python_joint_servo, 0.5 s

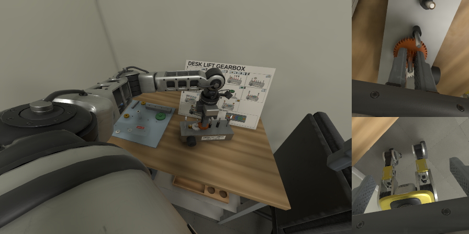R joints 110 34 -71 118 -60 107 -88, 299 -100 324, 0 0 -100, 0 -100 0, 110. L joints 70 49 -73 100 -103 94 8, 453 234 84, 0 0 -100, -65 -76 0, 13. Torso joints 439. Base. Head 45 43. Camera 98 59 467, 52 52 -68, 71 -71 0
right.servo_j([1.925, 0.592, -1.243, 2.057, -1.043, 1.869, -1.544])
right.gripper.move(0.110)
left.servo_j([1.218, 0.860, -1.267, 1.749, -1.790, 1.645, 0.140])
left.gripper.move(0.013)
torso.move(0.439)
base.move(0.000, 0.000, 0.000)
head.move(0.786, 0.749)

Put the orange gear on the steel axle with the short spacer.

left.servo_j([1.217, 0.861, -1.268, 1.749, -1.792, 1.643, 0.140])
left.gripper.move(0.026)
head.move(0.784, 0.749)
